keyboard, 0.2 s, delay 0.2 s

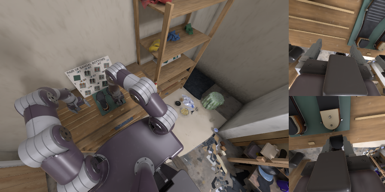R -220 812 407, 0 100 0, 79 0 62, 40. L -501 739 312, -1 100 0, 82 1 57, 94. Base. Camera 910, 1 86 51, 100 -1 0

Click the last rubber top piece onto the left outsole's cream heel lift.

R> x10
